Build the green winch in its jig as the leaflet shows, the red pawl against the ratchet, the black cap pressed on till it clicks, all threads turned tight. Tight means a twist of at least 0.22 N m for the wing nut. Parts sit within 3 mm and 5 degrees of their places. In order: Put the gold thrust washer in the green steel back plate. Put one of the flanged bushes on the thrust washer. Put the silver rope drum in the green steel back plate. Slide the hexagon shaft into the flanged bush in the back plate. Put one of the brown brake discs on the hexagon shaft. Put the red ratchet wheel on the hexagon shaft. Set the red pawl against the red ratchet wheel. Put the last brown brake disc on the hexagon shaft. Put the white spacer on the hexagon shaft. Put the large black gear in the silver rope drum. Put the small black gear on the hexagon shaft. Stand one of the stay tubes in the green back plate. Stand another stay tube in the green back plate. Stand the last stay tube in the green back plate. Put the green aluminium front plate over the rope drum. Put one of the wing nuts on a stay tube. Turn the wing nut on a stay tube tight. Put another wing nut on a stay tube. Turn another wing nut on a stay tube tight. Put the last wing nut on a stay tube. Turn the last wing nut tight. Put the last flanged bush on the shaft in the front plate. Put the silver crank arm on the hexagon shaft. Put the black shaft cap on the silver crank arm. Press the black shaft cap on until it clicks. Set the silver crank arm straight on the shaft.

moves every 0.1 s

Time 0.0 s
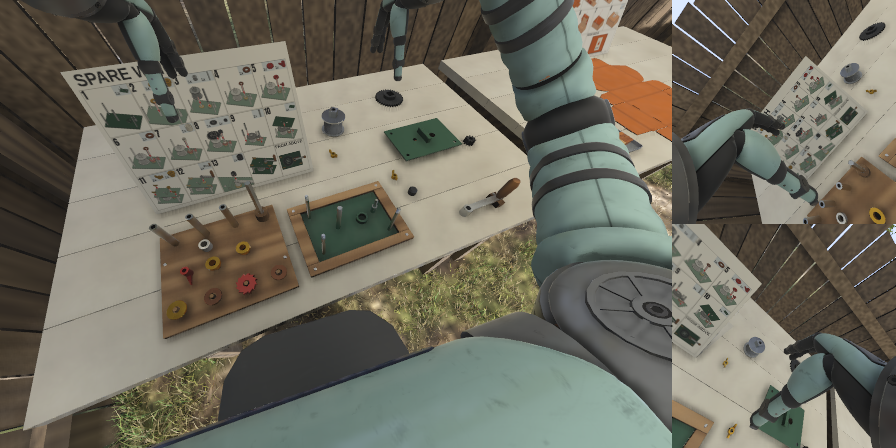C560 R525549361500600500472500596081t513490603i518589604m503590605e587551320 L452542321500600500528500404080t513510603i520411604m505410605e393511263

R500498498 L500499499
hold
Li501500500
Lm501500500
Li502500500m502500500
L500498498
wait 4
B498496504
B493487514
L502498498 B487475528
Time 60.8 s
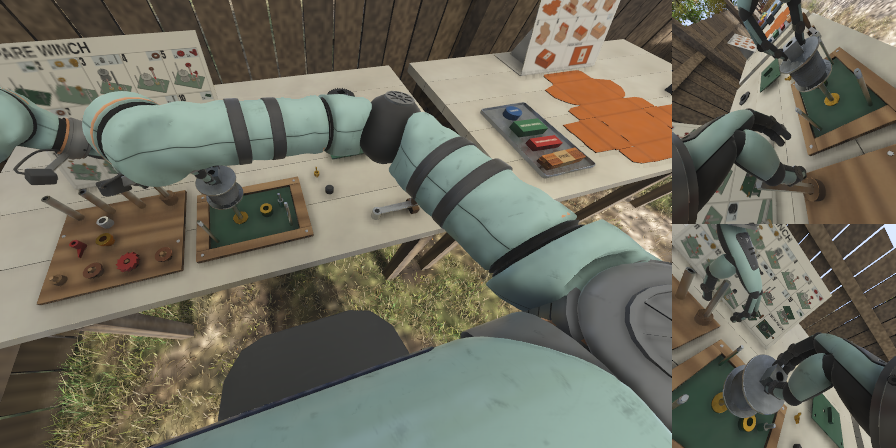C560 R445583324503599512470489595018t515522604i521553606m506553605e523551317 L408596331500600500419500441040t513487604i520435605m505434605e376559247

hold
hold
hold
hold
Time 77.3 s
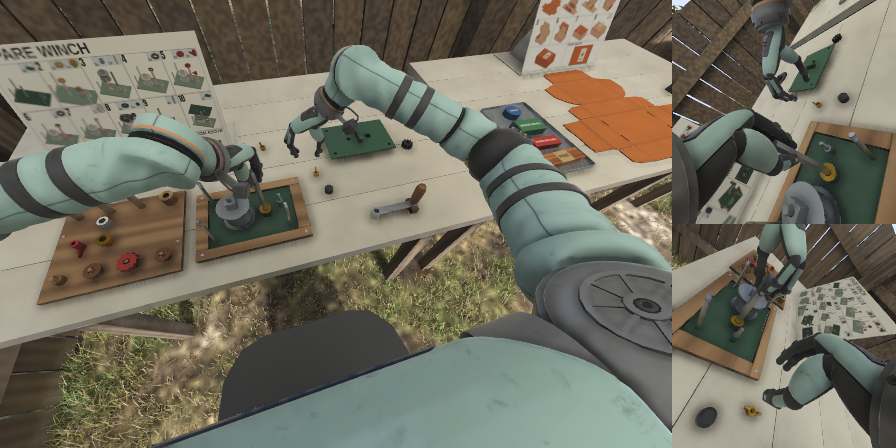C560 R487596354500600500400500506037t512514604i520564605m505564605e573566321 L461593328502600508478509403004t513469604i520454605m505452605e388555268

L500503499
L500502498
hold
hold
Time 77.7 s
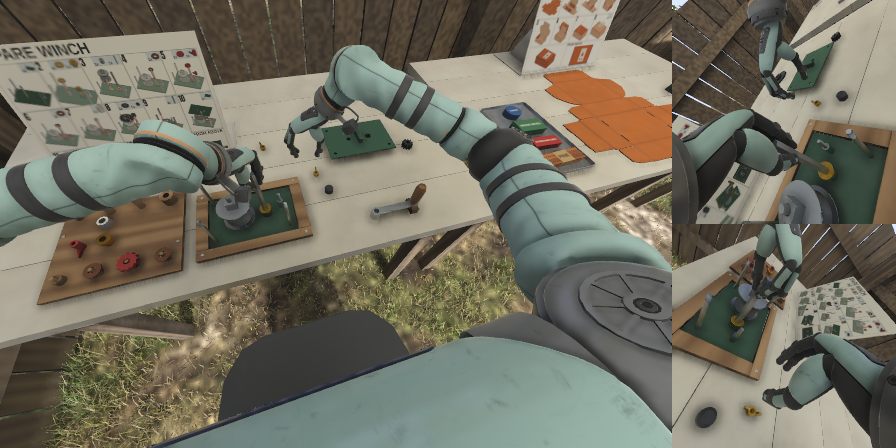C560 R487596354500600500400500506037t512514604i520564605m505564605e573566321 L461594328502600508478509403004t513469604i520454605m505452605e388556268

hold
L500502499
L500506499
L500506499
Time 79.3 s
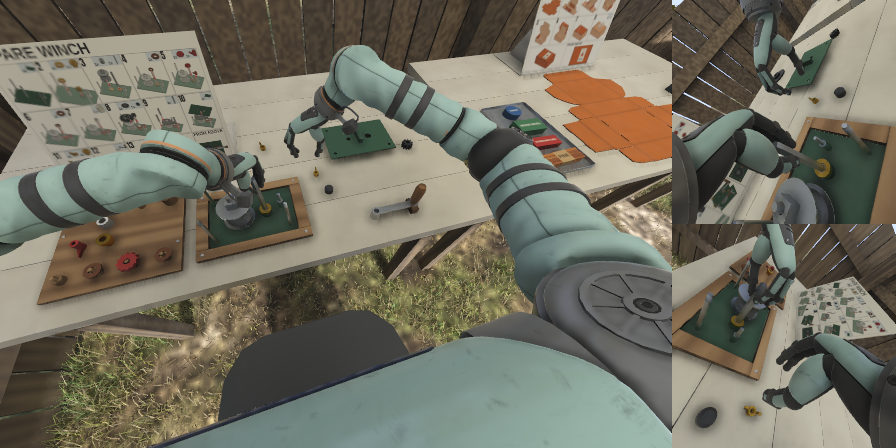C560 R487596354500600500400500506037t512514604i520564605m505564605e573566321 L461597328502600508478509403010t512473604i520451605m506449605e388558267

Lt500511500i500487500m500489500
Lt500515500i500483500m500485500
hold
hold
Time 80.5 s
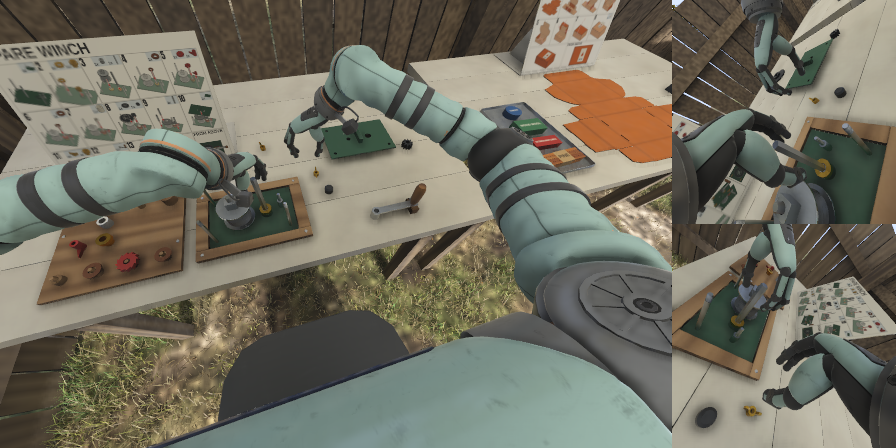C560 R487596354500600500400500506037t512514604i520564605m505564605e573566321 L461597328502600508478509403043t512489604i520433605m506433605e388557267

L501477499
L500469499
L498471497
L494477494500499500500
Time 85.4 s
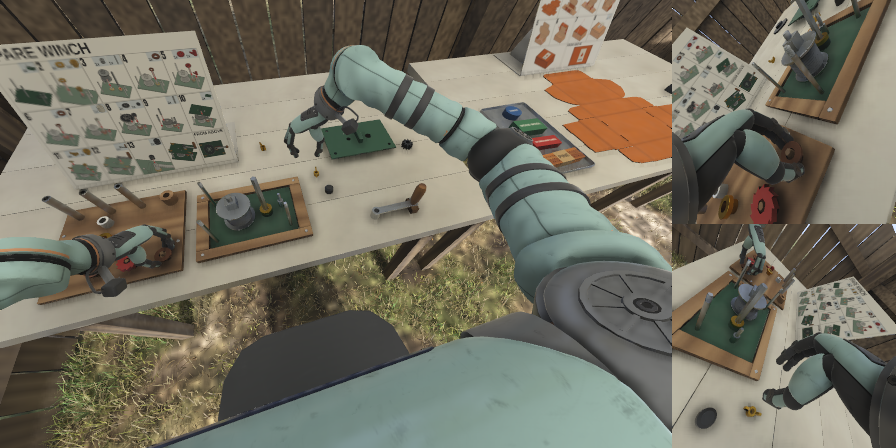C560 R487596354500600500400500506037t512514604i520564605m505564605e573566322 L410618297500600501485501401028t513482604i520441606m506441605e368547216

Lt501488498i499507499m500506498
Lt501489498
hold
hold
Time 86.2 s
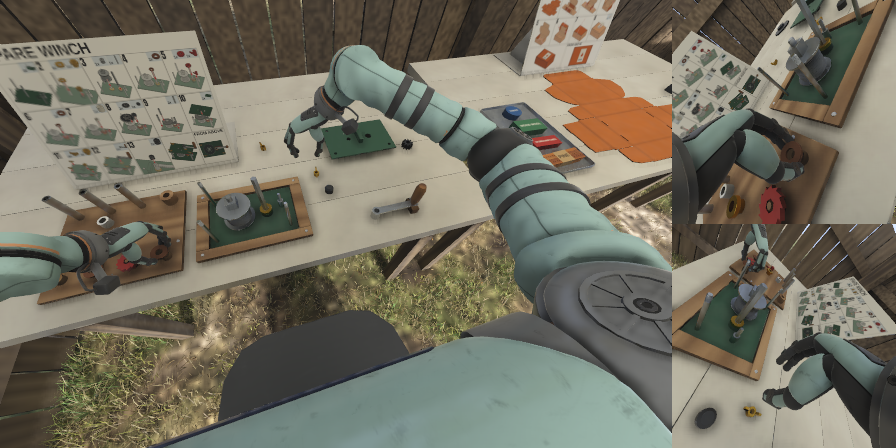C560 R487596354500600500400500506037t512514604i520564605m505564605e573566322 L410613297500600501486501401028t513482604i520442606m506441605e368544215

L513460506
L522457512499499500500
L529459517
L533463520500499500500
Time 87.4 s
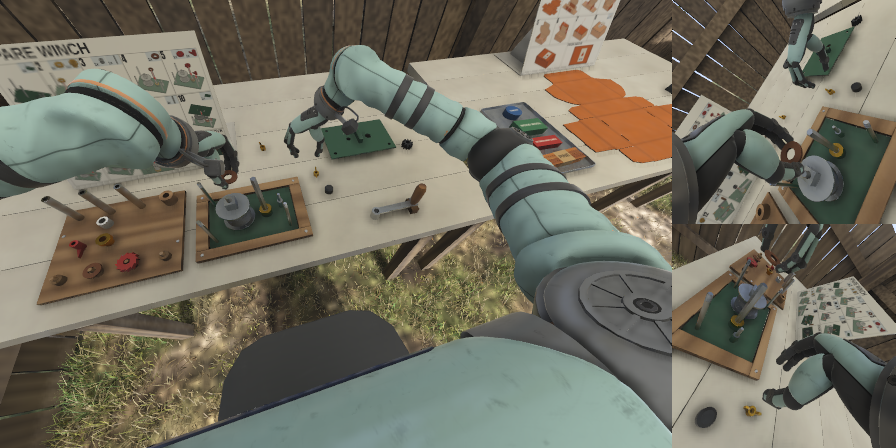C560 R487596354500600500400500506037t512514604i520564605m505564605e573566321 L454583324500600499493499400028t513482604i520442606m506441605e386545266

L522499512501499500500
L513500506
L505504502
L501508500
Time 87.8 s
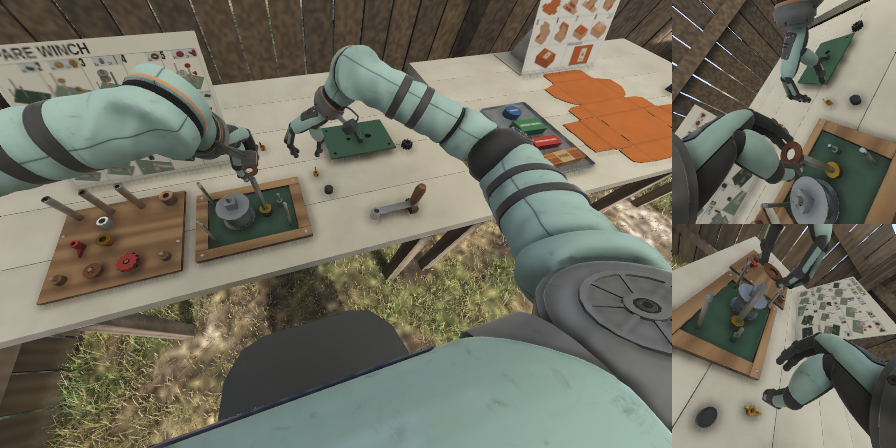C560 R487596354500600500400500506037t512514604i520564605m505564605e573566321 L461584328499600500494500400028t513482604i520442606m506441605e392546273

L499509499t500489498
L500507499
L500503499
L500500499
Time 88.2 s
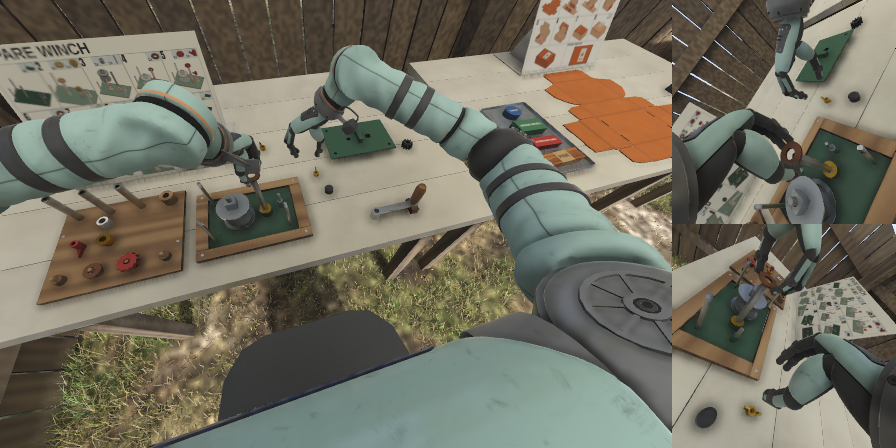C560 R487596354500600500400500506037t512514604i520564605m505564605e573566321 L461588328500600500494500400028t512482604i520442606m506441605e392548272

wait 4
L500499498
L499499498
hold
hold
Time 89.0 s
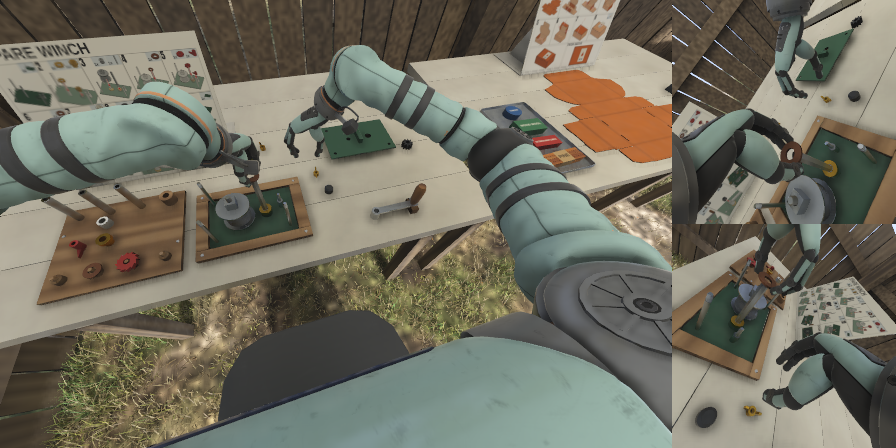C560 R487596354500600500400500506037t512514604i520564605m505564605e573566321 L461588328500600500494500400028t512482604i520442606m506441605e392548272

hold
L501500499
L501502499
L501503499
L501503499
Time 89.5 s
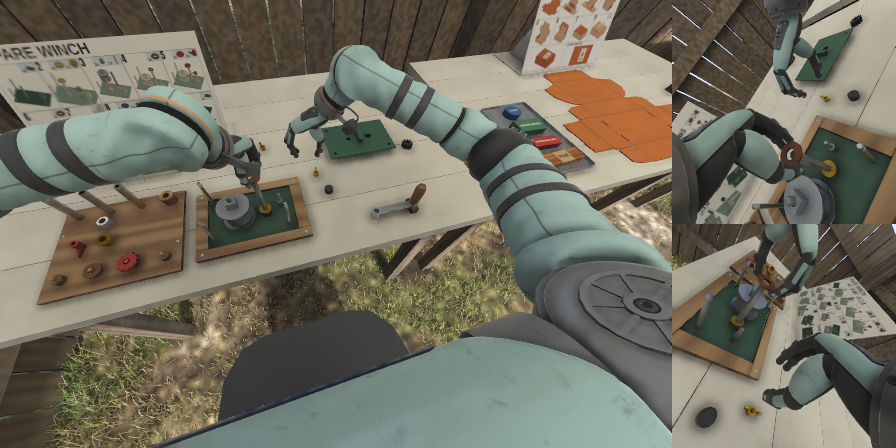C560 R487596354500600500400500506037t512514604i520564605m505564605e573566321 L461589328500600500494500400028t512482604i520442606m506441605e392549272

L500504499
L500504499
hold
L500500499
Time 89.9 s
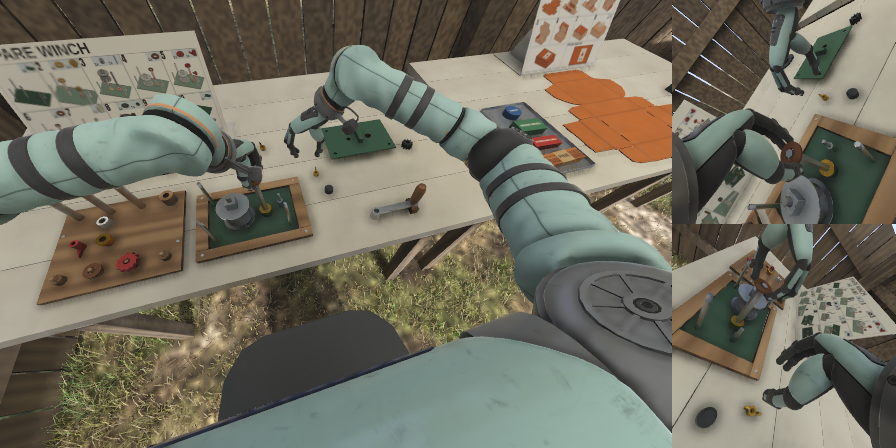C560 R487596354500600500400500506037t512514604i520564605m505564605e573566321 L461591328500600500494500400028t512482604i520442606m506441605e392550272

hold
hold
hold
L501509499500500504500t501491498i500505498m499504499
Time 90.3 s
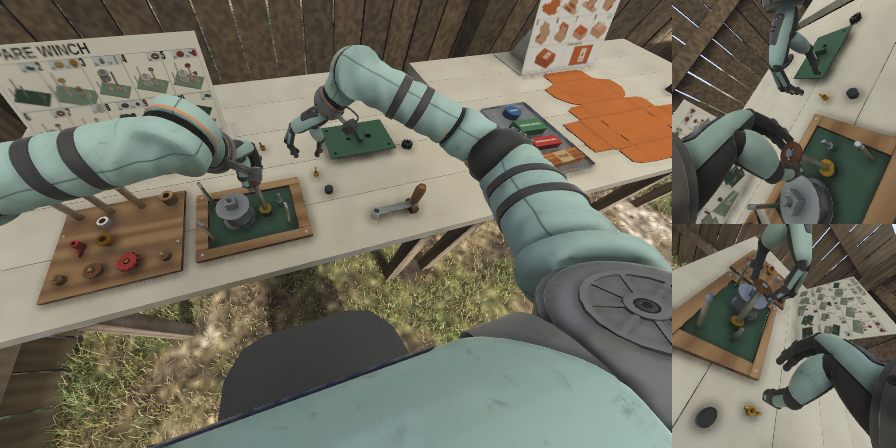C560 R487596354500600500400500506037t512514604i520564605m505564605e573566321 L461592329499600500494500400028t512482604i520442606m506441605e392551272

L502519499501500508500t501492499i500504499
L502520499501500512500t501493499m500503500
L503517499501500516500t501494499i499503499
L504515499501500517500m500502499
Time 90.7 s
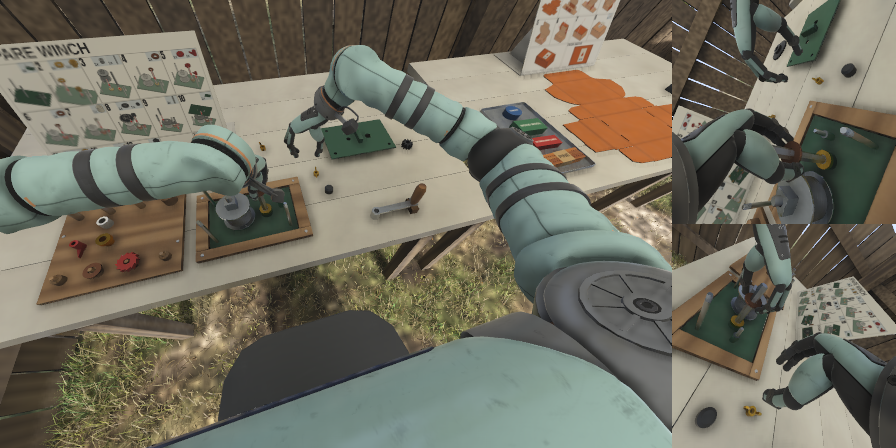C560 R487596354500600500400500506037t512514604i520564605m505564605e573566321 L461601329479598501494500400028t512483604i520442605m505441606e398553277

L503515498501500517500t501495499
L502516498502500515500
L502517499502500513500i500503500m500502500
L501518499500500508500t500495499
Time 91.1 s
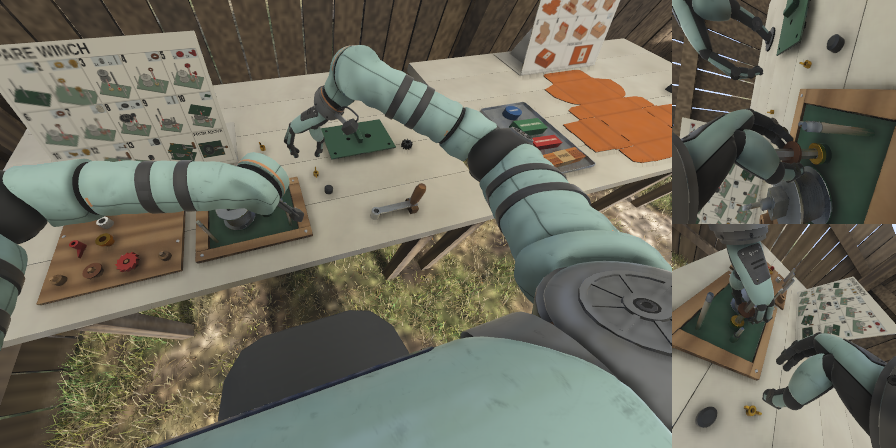C560 R487596354500600500400500506037t512514604i520564605m505564605e573566321 L462609329459591503494500400029t512483604i520442606m505441606e407554283

L501519498
L500519498
L499516498
L499509499
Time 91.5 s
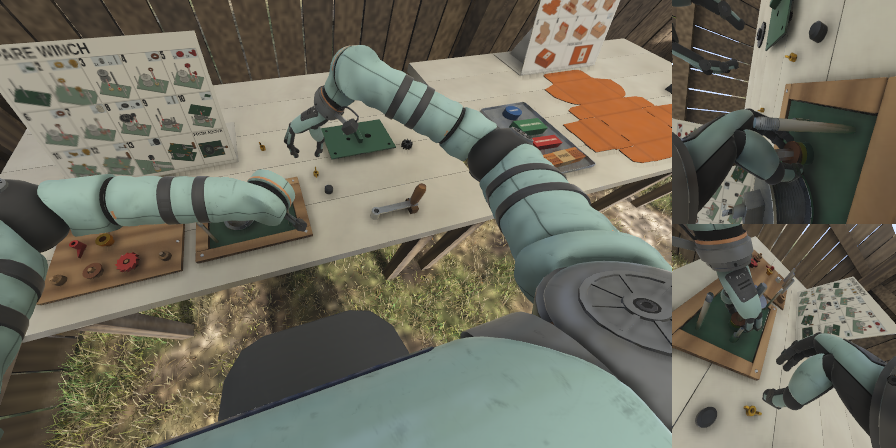C560 R487596354500600500400500506037t512514604i520564605m505564605e573566321 L461617328458591502494499400029t512483604i521442606m505441606e408560283

L500502499
Li499502499
hold
Lt500497500i500501500
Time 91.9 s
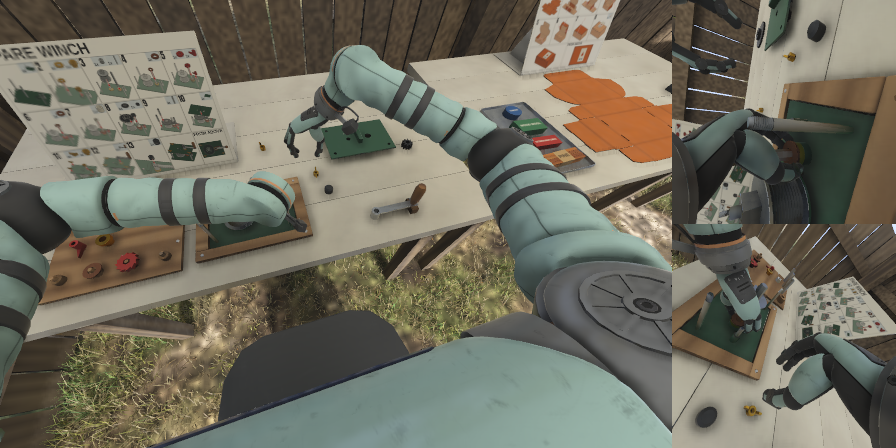C560 R487596354500600500400500506037t512514604i520564605m505564605e573566321 L461617329458591502494499400028t512483604i520442605m505441606e408560282

Lt500499500m500501500
Lt500501500i501500500m500499500
Lt500501500i500499500m500498500
Lt500502500i500498500m500498500
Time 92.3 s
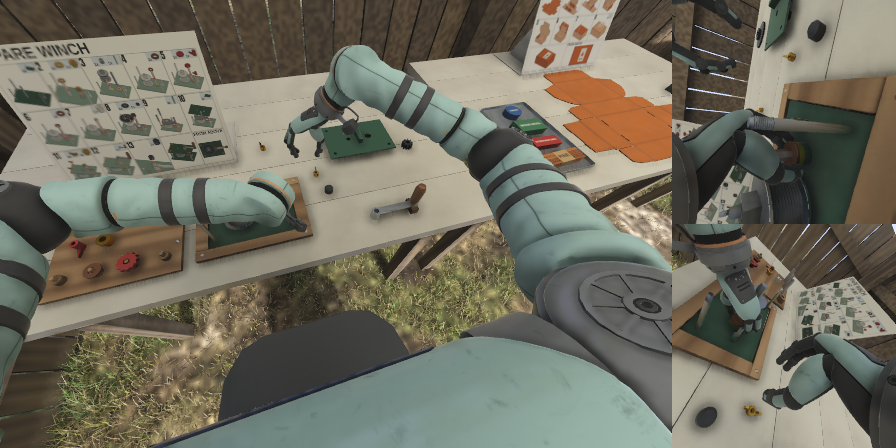C560 R487596354500600500400500506037t512514604i520564605m505564605e573566321 L461617329458591502494499400031t512484604i521441606m505439606e408560282

Lt500502500i500497500m500497500
Lt500506500i500493500m500493500
Lt501511500i499487500m500489499
Lt501508500
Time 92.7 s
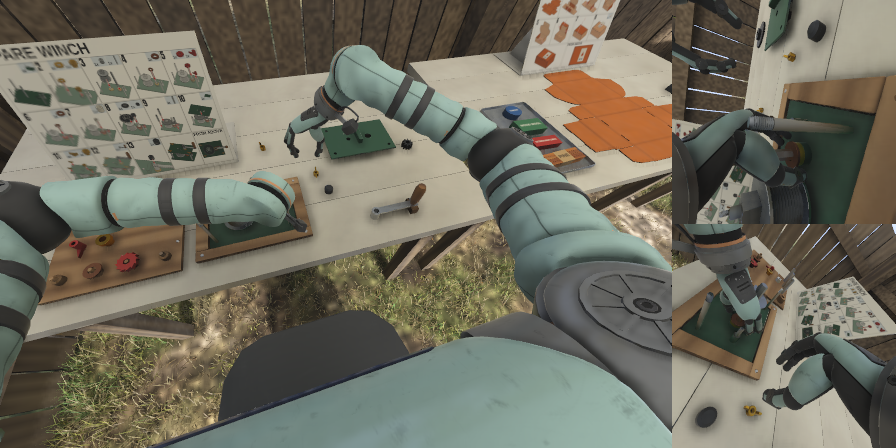C560 R487596354500600500400500506037t512514604i520564605m505564605e573566321 L461617329458591502494499400048t512492604i520431606m505430606e408560282

hold
Lt500501500
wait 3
L500496499
L500483499
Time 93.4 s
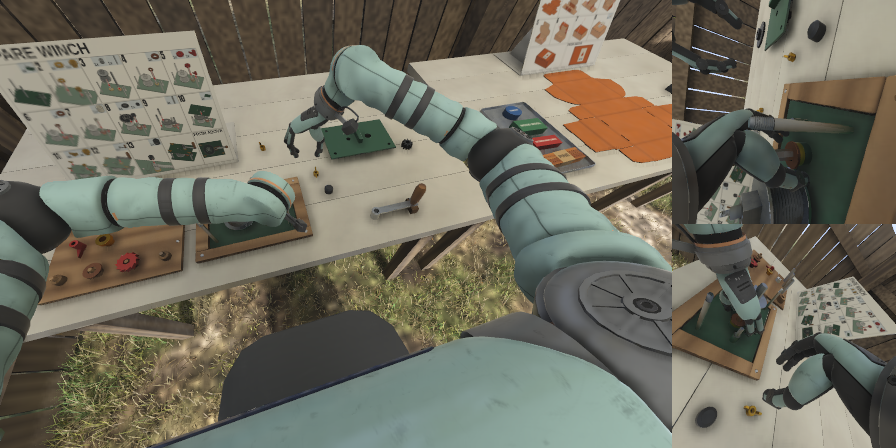C560 R487596354500600500400500506037t512514604i520564605m505564605e573566321 L462616329458591502494499400054t512494604i520427606m505427605e408560283

L500469499
L500460499500500497500
L499454499500500492500
L498452499499500488500
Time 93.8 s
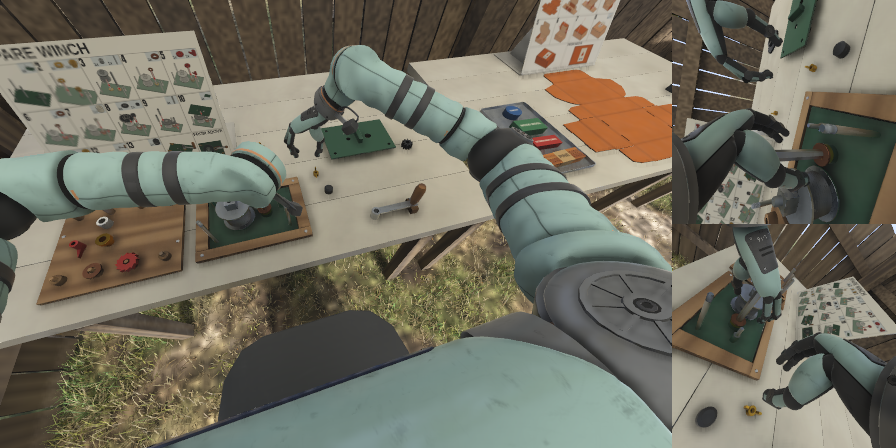C560 R487596354500600500400500506037t512514604i520564605m505564605e573566321 L462600329463593502494500400054t512494604i520427606m505427605e405550282

L497454499499500486500
L497460499499500487500
L498470498499500490500
L497483498500500495500
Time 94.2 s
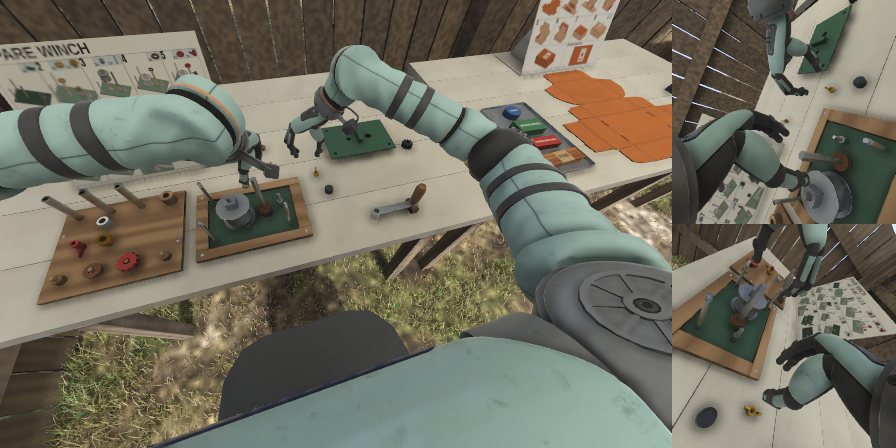C560 R487596354500600500400500506037t512514604i520564605m505564605e573566321 L461584328481598501493500400054t512494604i520427606m505427605e398543278

L495494496500500498500
L486498492500500499500
L476499487500500498500
L466499480500501497500
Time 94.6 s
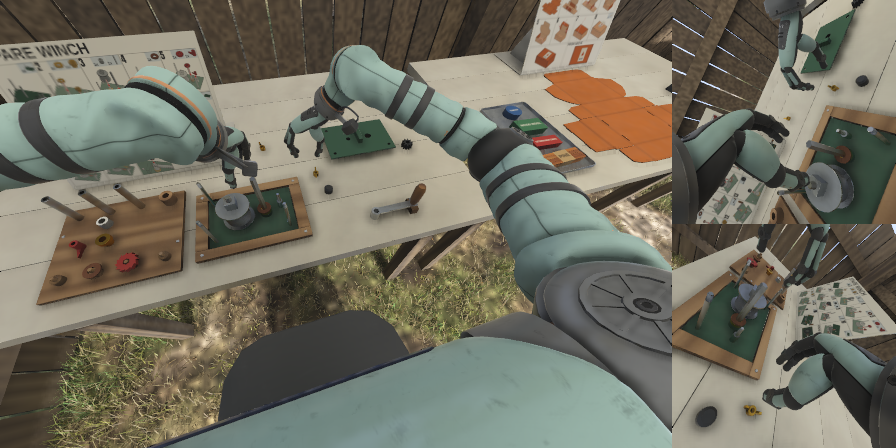C560 R487596354500600500400500506037t512514604i520564605m505564605e573566321 L455583325484599501493500400054t512494604i520427606m505427605e391543272

L459499476500502497500
L455499475499502497500
L454499475499501497500
L455498475499501497500
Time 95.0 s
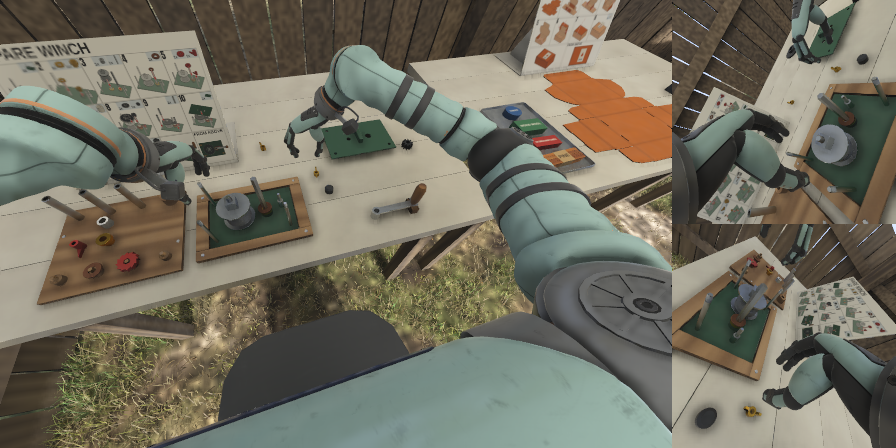C560 R487596354500600500400500506037t512514604i520564605m505564605e573566322 L437583315490599501490500400054t512494604i520427606m505427605e376543250

L455499475499501497500
L456503475499502497500
L457508475499502497500
L458515477500501498500
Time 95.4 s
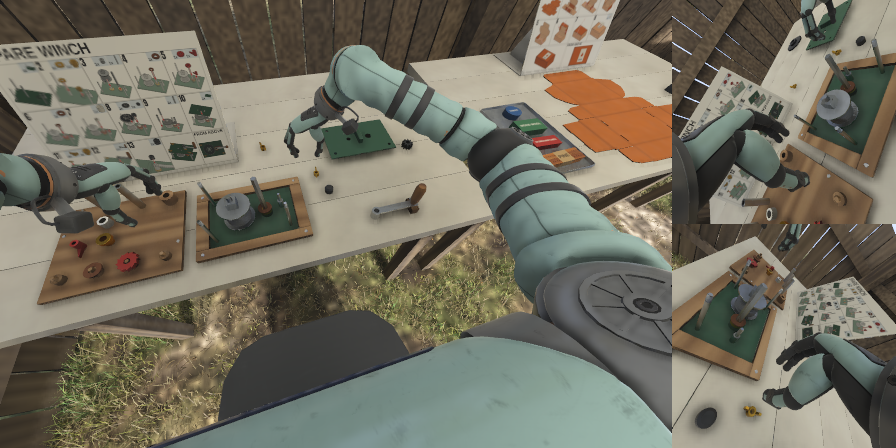C560 R487596354500600500400500506037t512514604i520564605m505564605e573566322 L417585304495600501488500401054t512494604i520427606m505427605e369537223

L461523479500501498500
L465529480499501497500
L468532482499501497500
L472534485
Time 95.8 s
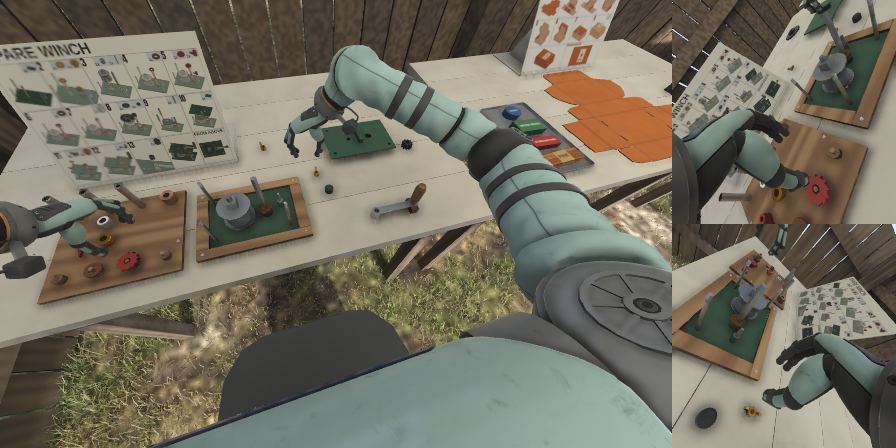C560 R487596354500600500400500506037t512514604i520564605m505564605e573566322 L401598296499600500486500401054t512494604i520427606m505427605e371531208

L478534487500501499500
L487528491
L495521495
L499512498
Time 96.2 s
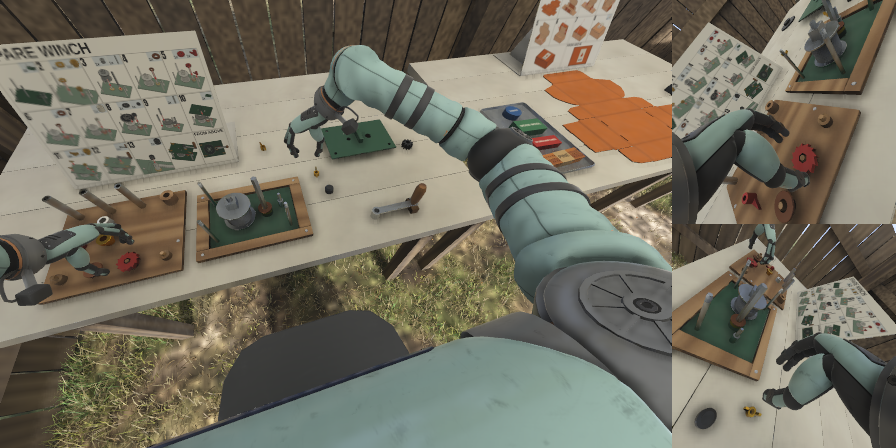C560 R487596354500600500400500506037t512514604i520564605m505564605e573566322 L394611292500600500485500401054t512494604i520427606m505427605e370533206

L501505499
hold
hold
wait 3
L502498500
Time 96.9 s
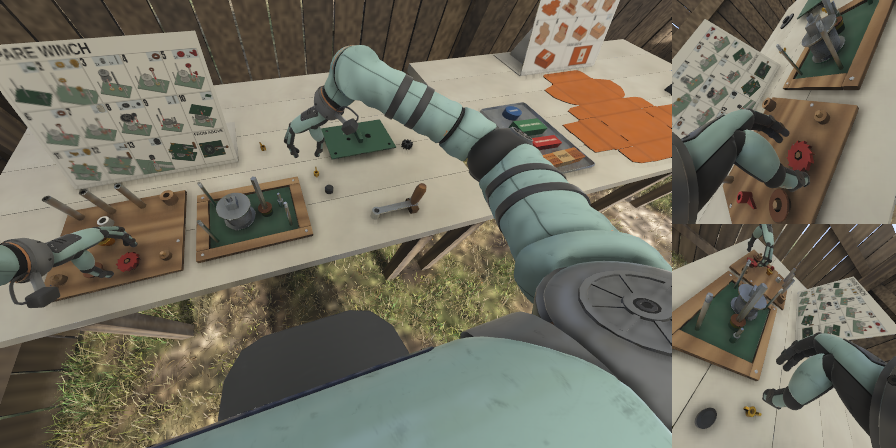C560 R487596354500600500400500506037t512514604i520564605m505564605e573566322 L394612292500600500485500401054t512494604i520427606m505427605e370534207

hold
hold
hold
L501504499
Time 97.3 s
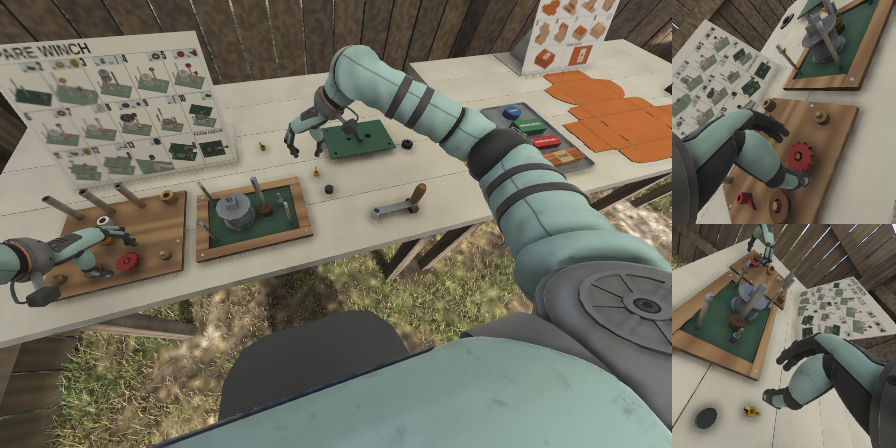C560 R487596354500600500400500506037t512514604i520564605m505564605e573566322 L394613292500600500485500401054t512494604i520427606m505427605e370534207

L501510499
L501510499
L501507499
L501503499
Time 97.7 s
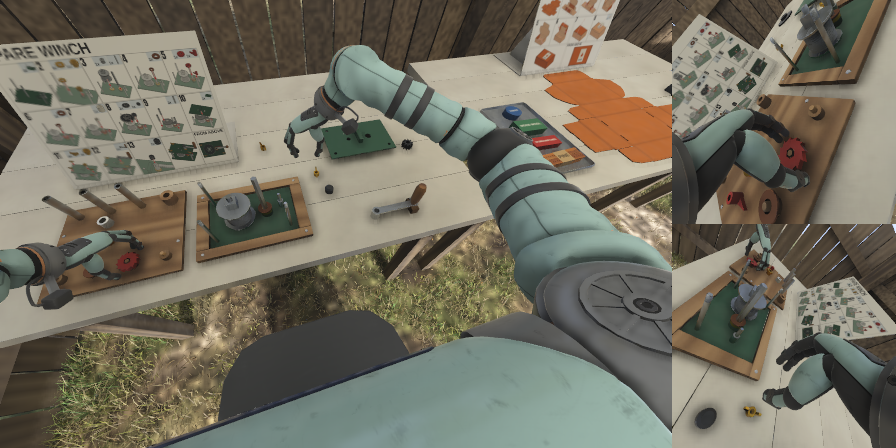C560 R487596354500600500400500506037t512514604i520564605m505564605e573566322 L394617292500600500485500401054t512494604i520427606m505427605e370537208

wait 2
Lt500497500i500501500m500503500
L501499499t500495500i500504500m500505500
Lt500495500m500505500
Lt500495500i500504500m500505500
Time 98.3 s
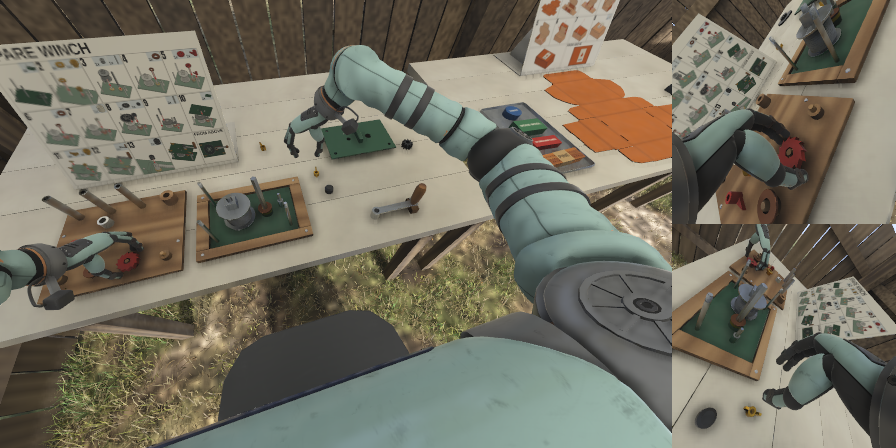C560 R487596354500600500400500506037t512514604i520564605m505564605e573566322 L394617292500600500485500401047t513490604i520430606m505431605e369538208

Lt500496500i500504500m500505500
Lt500496500i500505500m500505500
Lt500496500i500505500m500505500
Lt500496500i500505500m500505500
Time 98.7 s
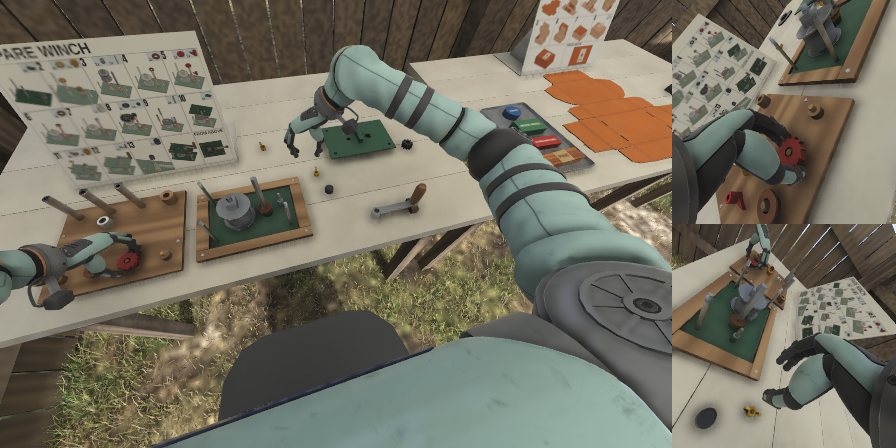C560 R487596354500600500400500506037t512514604i520564605m505564605e573566322 L394617292500600500485500401038t513487605i520435606m505436605e369538208

Lt500501500i500506500m500499500
Lt500497500i500502500m500501500
Lt500492499i500502499m500503499
Lt501487498i500504499m500506499
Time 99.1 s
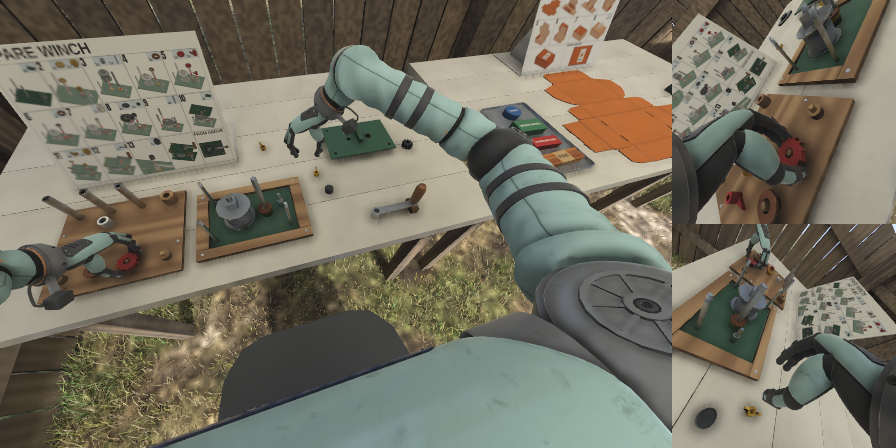C560 R487596354500600500400500506037t512514604i520564605m505564605e573566322 L394617292500600500485500401037t512487605i520437606m505437605e369538208

hold
Lt501493499i499504499m500504499
hold
hold
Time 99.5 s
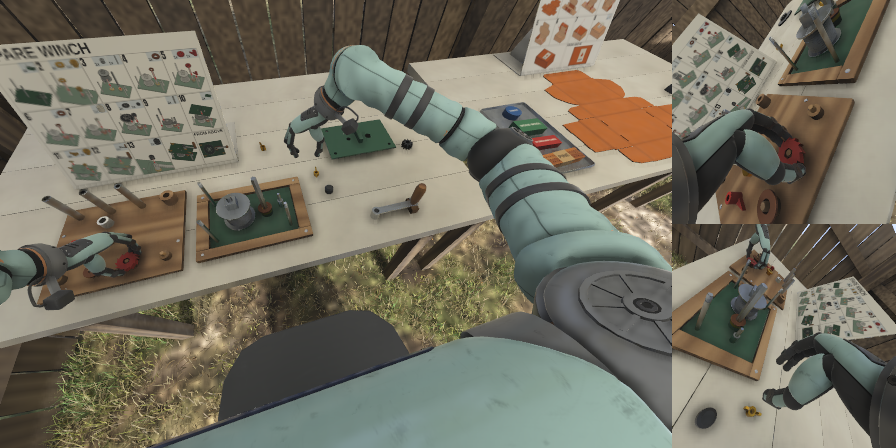C560 R487596354500600500400500506037t512514604i520564605m505564605e573566322 L394617292500600500485500401034t514485604i520438605m505437605e369538208

L501494499
L501487499
L503475500
L506463502t499493499i500503500m500505499
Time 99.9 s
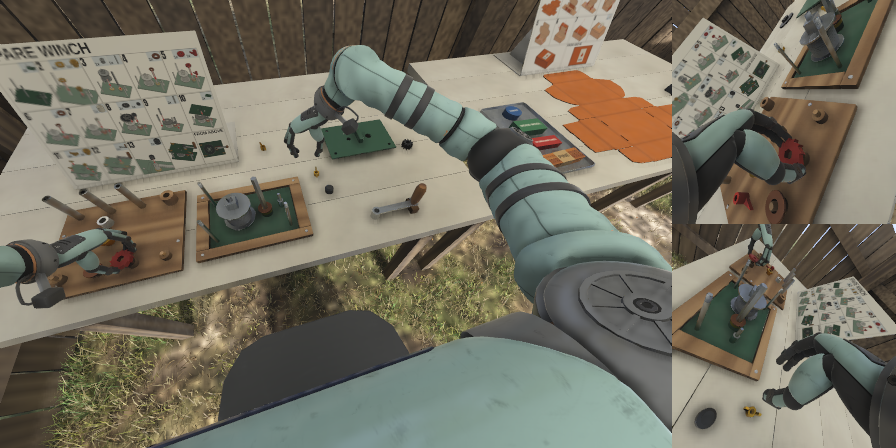C560 R487596354500600500400500506037t512514604i520564605m505564605e573566322 L394612292500600500485500401034t514485604i519439605m505438605e370534207

L515457507500499499500t499492499i500504500
L524456512t499491499m500506499
L532458516500499500500t500489498i500504499m500506498
L537462519500498500500
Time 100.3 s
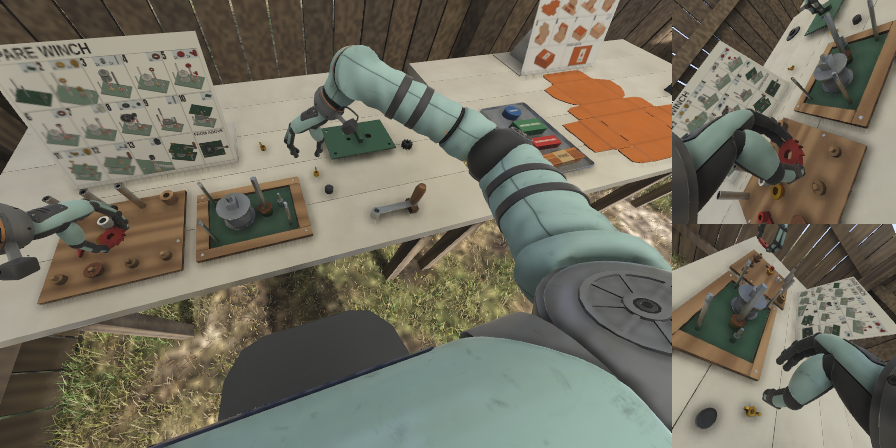C560 R487596354500600500400500506037t512514604i520564605m505564605e573566322 L403594297500600500486500401033t513484604i520439605m506438605e370531209

L541468521500498500500e496516539
L543473522500498500500
L546482524500497500500
L549492525500497500500
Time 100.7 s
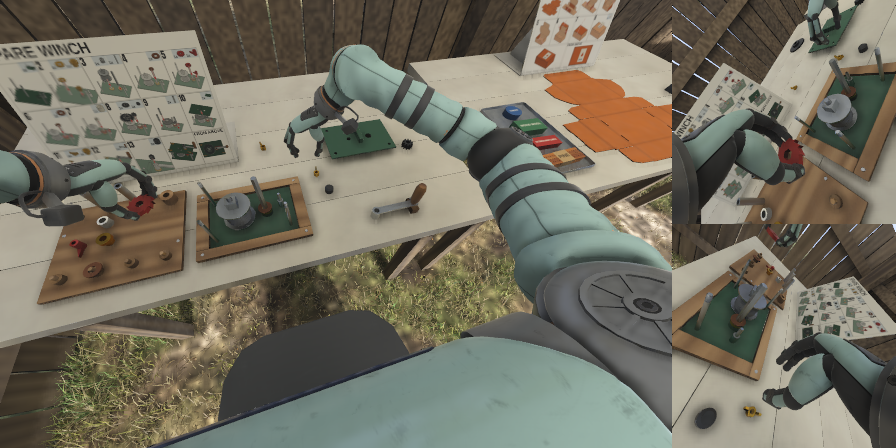C560 R487596354500600500400500506037t512514604i520564605m505564605e573566322 L422583307500600499490499400032t513484604i520439605m506438605e370538229

L550497525500498500500
L549498525501498500500
L549498524501497500500
L548498523501497500500
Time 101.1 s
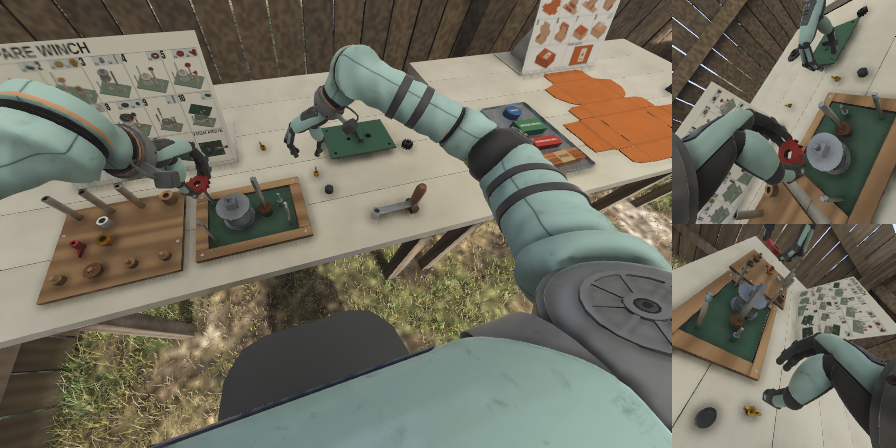C560 R487596354500600500400500506037t512514604i520564605m505564605e573566321 L444582319500600499494499400032t513484604i520439605m506438605e379544256

L544498522501498500500
L537498519500498500500
L526499512
L515500506501499499500
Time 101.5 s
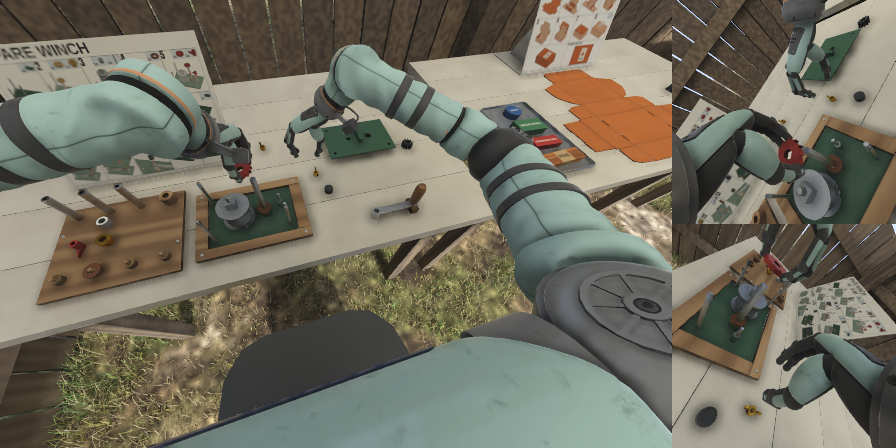C560 R487596354500600500400500506037t512514604i520564605m505564605e573566321 L459582327499600499497499400032t513484604i520439605m506438605e391544272

L506503502
L502507500
L500509499
L500508499
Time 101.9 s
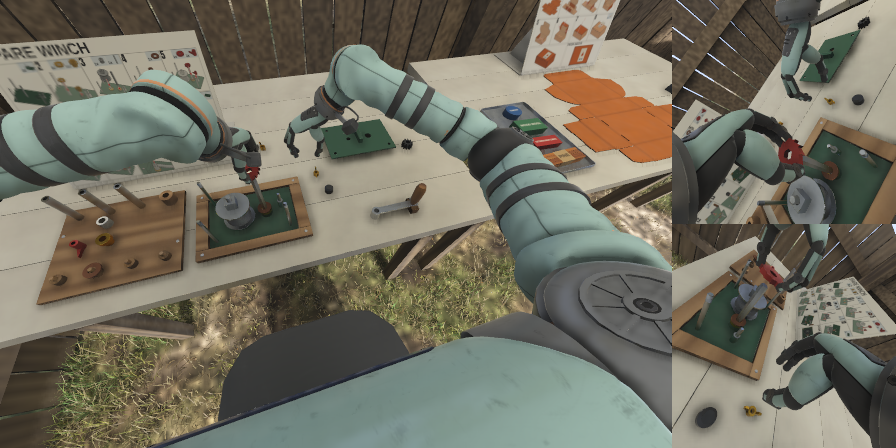C560 R487596354500600500400500506037t512514604i520564605m505564605e573566321 L461585328500600500498500400032t513484604i520439605m506438605e393546273

L500504499
hold
L500498498t501492499i500503500
Lt501493499i500502500m499505499
